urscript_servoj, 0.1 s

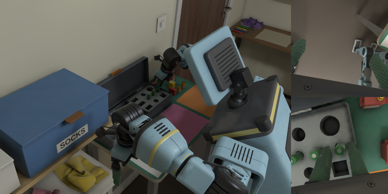R joints 135 45 -82 103 -97 96 -112, 585 -234 91, 29 -5 -95, -19 -98 0, 28. L joints 40 126 14 102 129 -98 18, 404 450 232, 0 0 -100, 0 -100 0, 110. Torso joints 243. Base. Camera 112 1002 966, 33 -74 -59, -90 -44 6
servoj([2.3595, 0.7828, -1.4330, 1.7944, -1.6981, 1.6696, -1.9592]) # right
rq_move(191) # right
servoj([0.7020, 2.1909, 0.2436, 1.7715, 2.2453, -1.7033, 0.3074]) # left
rq_move(0) # left
set_torso([0.243])
set_base([0.000, 0.000, 0.0000])

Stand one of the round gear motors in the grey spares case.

servoj([2.3914, 0.7839, -1.4110, 1.7815, -1.6675, 1.7067, -1.9744]) # right
set_base([0.000, 0.000, -0.0001])
